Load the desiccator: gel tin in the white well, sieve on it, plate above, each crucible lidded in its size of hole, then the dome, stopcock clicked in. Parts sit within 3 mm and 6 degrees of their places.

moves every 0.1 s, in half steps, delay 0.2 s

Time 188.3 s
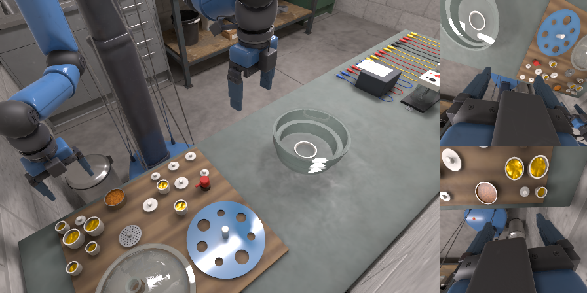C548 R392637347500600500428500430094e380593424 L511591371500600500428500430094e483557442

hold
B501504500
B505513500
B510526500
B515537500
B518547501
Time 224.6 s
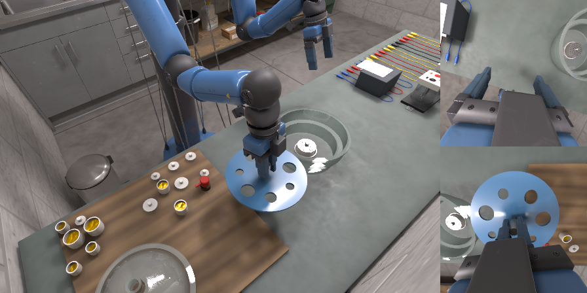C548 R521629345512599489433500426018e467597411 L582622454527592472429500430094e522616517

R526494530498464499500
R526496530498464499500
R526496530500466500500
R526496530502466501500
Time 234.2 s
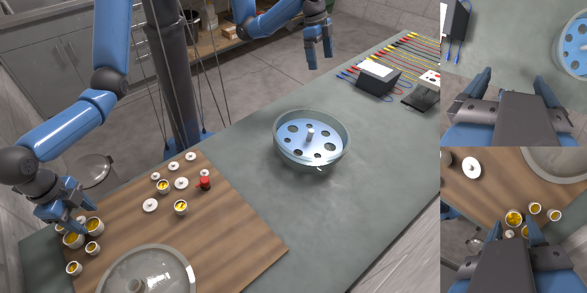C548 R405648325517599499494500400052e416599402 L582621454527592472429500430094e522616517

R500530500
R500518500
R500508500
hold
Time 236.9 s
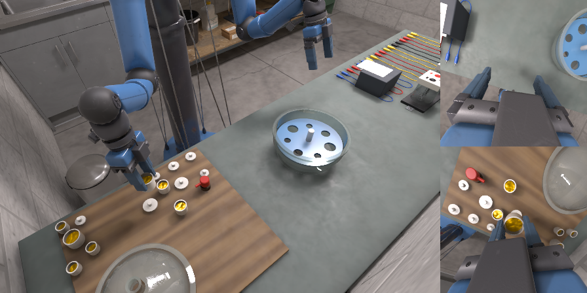C548 R446634346517597486476490404041e431612424 L582621454527592472429500430094e522616517

R597490549501512494500
R597490549501512494500
R597490552503512495500
R597490552503512495500
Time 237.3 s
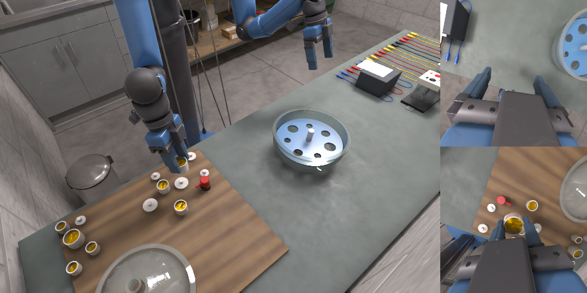C548 R467632357519597484466491406041e437614432 L582621454527592472429500430094e522616517

R598490550503512495500
R598490550503512495500
R596488551505512496500
R596488551505512496500
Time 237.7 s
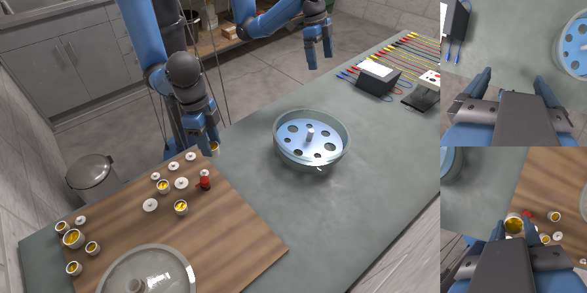C548 R488630368521596484457494410041e442615436 L582621454527592472429500430094e522616517

R596490551504512498500
R597490552505512499500
R597488552505512499500
R596490551505512499500
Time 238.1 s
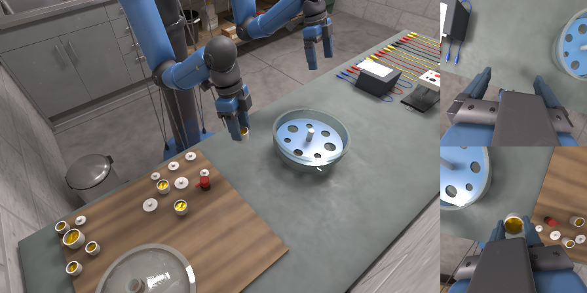C548 R509628379520597484449497414041e449614437 L582621454527592472429500430094e522616517

R594490550505512499500
R594490550504512500500
R593494551505512503500
R589500549506512506500
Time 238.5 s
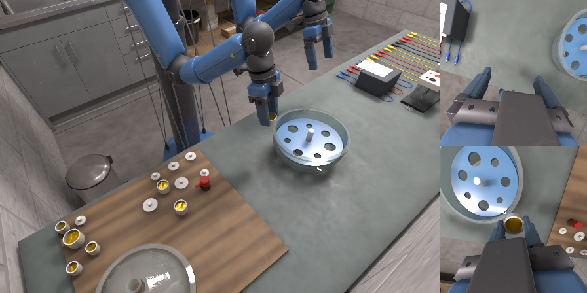C548 R530626390519597486441500419041e460610436 L582621454527592472429500430094e522616517

R573510542506510506500
R556520531504508505500
R531524519
R512520507
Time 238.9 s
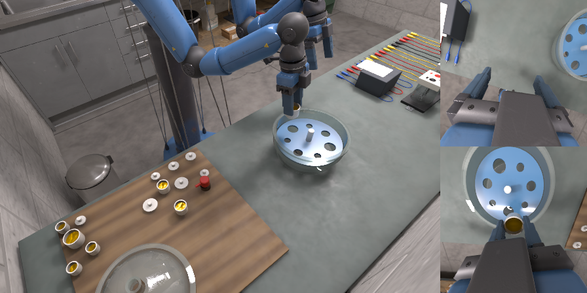C548 R548627400513598489434500425041e474604436 L582622454527592472429500430094e522616517

R502512501500500500500
hold
hold
hold
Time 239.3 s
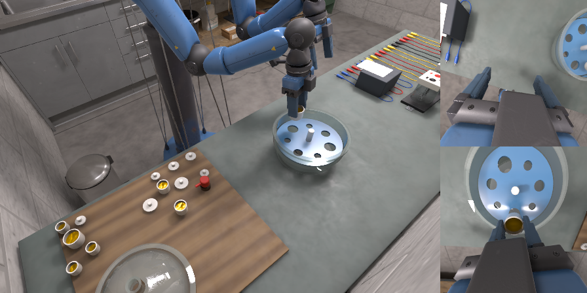C548 R551631401512599489433500426041e476603437 L582621454527592472429500430094e522616517

hold
R500516500
R498534499
R497544501
R499544502
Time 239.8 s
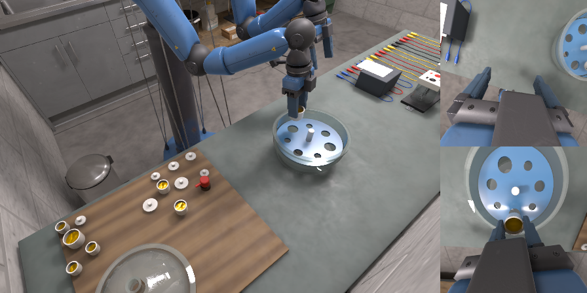C548 R551632401512599489433500426041e476604437 L582622454527592472429500430094e522616517

R500538500
R500532500
R500522500
R500512500
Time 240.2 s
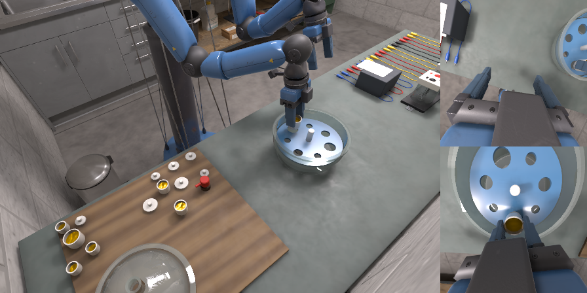C548 R551642401512599489433500426041e473605438 L582621454527592472429500430094e522616517

hold
R499502502
hold
hold
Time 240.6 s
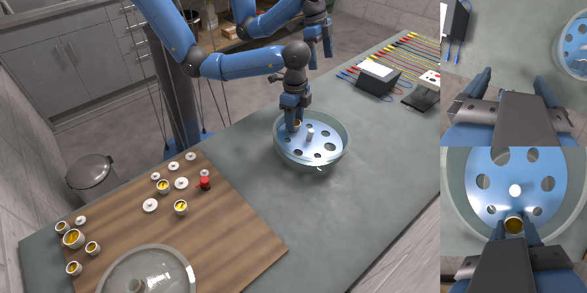C548 R551645401512599489433500426041e473606439 L582621454527592472429500430094e522616517

R500502500500500500510
R500500500500500500507
hold
R500500500
R500490500
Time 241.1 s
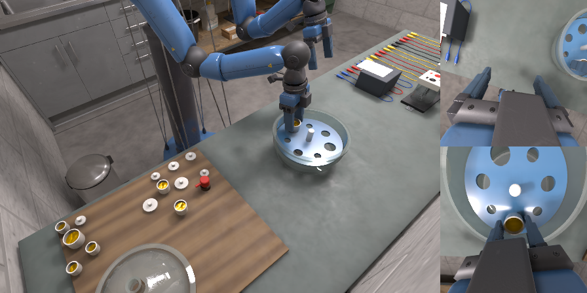C548 R551645401512599489433500426051e473606439 L582621454527592472429500430094e522616517

R500468500
R490446497
R473430486500502500500
R449436472
